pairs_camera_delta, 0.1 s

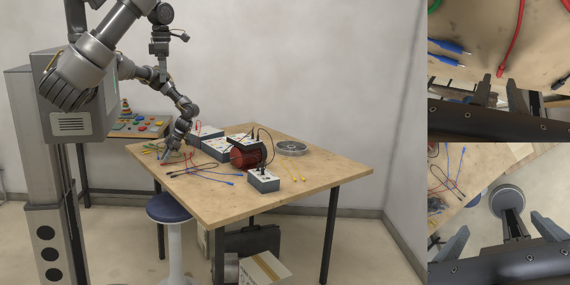R -179 -237 1217, 0 94 34, 10 33 -94, 110. L -259 85 1769, -50 86 7, 41 31 -86, 29. Base. Camera 709, 0 -94 -34

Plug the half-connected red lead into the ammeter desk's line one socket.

R: position x=-1 y=+0 z=+0 | L: position x=+2 y=+16 z=+6 rotation rx=-0.3 ry=-0.4 rz=+1.2 | base forward=+0 left=+0 turn_left=+0.0
